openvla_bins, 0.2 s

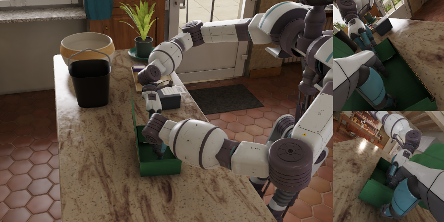R -50 84 1493, -1 97 23, 8 23 -97, 29, tips 21 23 154, 22 91 155, 8 54 91. L -35 183 1392, -4 84 54, 12 54 -83, 38, tips 22 -18 154, 21 -99 154, 9 -55 93. Base. Camera 938, 3 -84 -55

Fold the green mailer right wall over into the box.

128 126 130 128 128 128 54 128 132 127 128 128 128 128 128 126 128 128 128 128 128 128 89 128 128 128 128 128 128 128 128 128 128 128 128
